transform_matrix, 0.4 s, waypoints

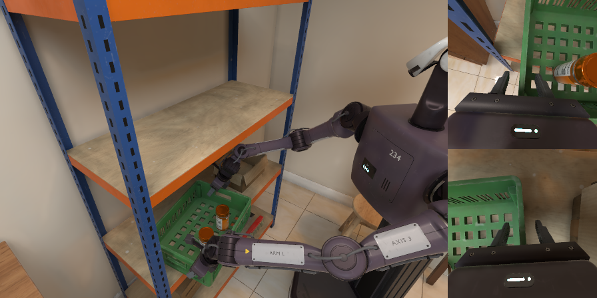R 593 -421 89, 39 -27 -88, -57 -82 0, 55. L 699 -21 90, 41 -29 -87, -57 -82 0, 55. Camera 667 507 941, -12 -83 -55, -99 14 0
right matrix: 0.723 -0.570 0.389 0.593 -0.503 -0.821 -0.269 -0.421 0.473 -0.001 -0.881 0.089; gripper: 0.055
left matrix: 0.710 -0.573 0.409 0.699 -0.497 -0.819 -0.286 -0.021 0.499 0.000 -0.867 0.090; gripper: 0.055

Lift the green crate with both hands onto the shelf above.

right matrix: 0.721 -0.570 0.393 0.594 -0.504 -0.821 -0.268 -0.421 0.476 -0.005 -0.880 0.088; gripper: 0.000
left matrix: 0.711 -0.574 0.408 0.699 -0.498 -0.819 -0.285 -0.020 0.497 0.000 -0.868 0.090; gripper: 0.002
